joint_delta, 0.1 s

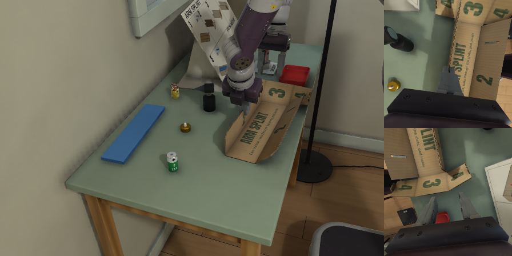R joints 9 48 4 107 29 25 60, 451 -208 74, 2 21 -98, 99 -12 -1, 52. L joints -11 49 14 91 48 30 50, 478 22 67, 0 -38 -92, -99 12 -5, 2. Torso joints 713. Base. Camera 283 862 620, 32 -75 -58, -93 -35 -6

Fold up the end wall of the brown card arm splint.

R512546489449449510537505 L497508506494513490487498 B500500500
